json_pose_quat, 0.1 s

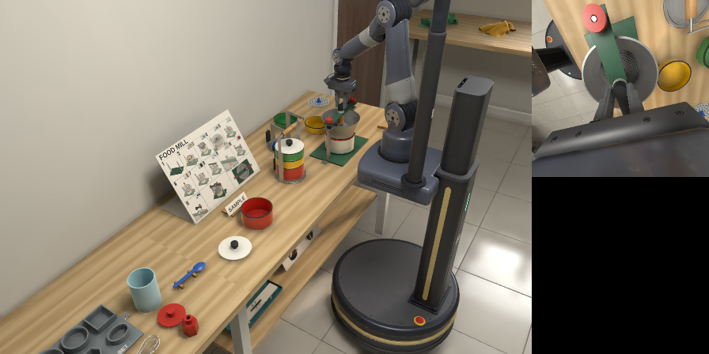R 385 -121 223, 0 0 -100, 100 0 0, 25. Base. Camera -469 1530 1182, 50 -64 -59, -81 -58 -5
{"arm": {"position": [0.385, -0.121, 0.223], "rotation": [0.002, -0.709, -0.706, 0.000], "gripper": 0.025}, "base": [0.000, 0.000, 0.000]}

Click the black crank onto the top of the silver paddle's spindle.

{"arm": {"position": [0.384, -0.121, 0.218], "rotation": [0.002, -0.709, -0.706, -0.001], "gripper": 0.000}}
